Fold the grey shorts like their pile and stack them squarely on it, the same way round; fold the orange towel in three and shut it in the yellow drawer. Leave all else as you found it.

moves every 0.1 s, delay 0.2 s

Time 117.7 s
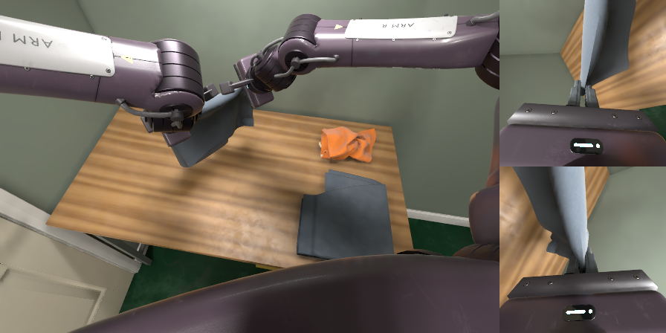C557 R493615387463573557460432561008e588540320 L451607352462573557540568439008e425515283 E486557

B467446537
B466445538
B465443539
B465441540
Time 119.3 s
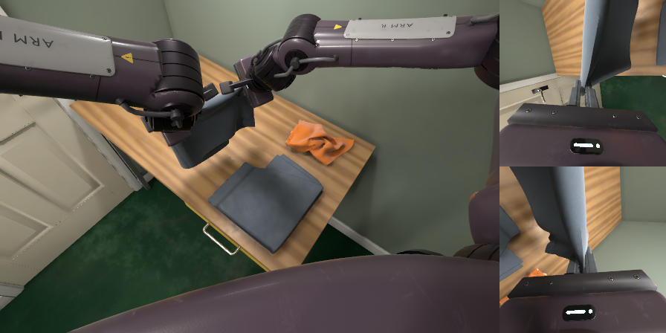C557 R493615388463573557460432561008e586540321 L451607352462573557540568439008e422516286 E486557

B468447536
B469450534
B471453532
B473455531
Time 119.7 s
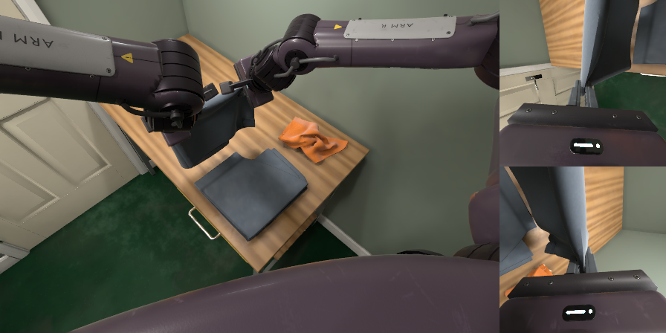C557 R493615388463573557460432561008e586540321 L450607352462573557540568439008e422516286 E486557

B474459529
B476462527
B478465524
B480469521
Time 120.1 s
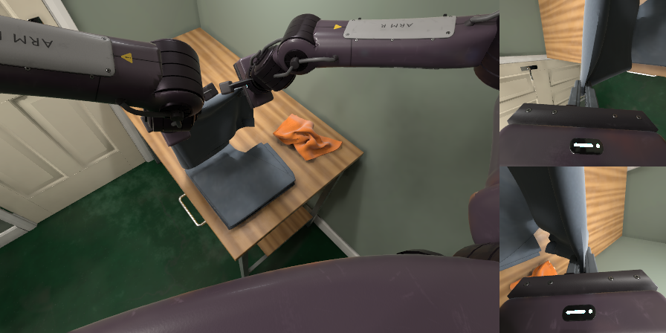C557 R493616388462573557460432561008e585540321 L450607352462573557540568439008e421516286 E486557

B483473519
B486477516
B488481513
B490485511
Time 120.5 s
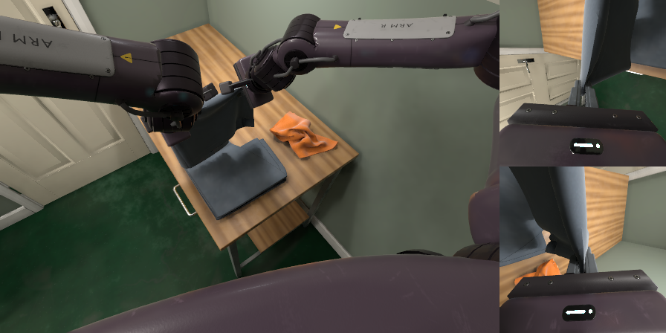C557 R493615388462573557460432561008e585540321 L450607352462573557540569439008e421516286 E486557

B493489508
B495493505
hold
hold
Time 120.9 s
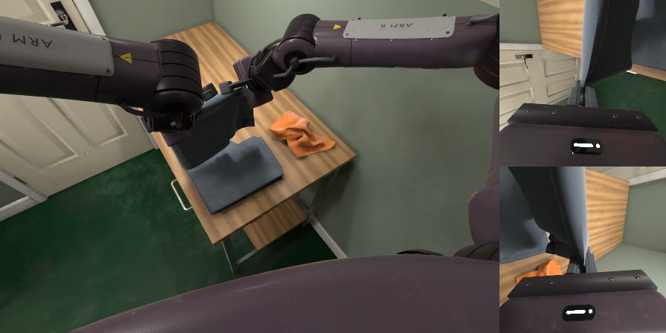C557 R493616388462573557460432561008e585540321 L450607352462573557540568439008e421516285 E486557

hold
hold
hold
hold
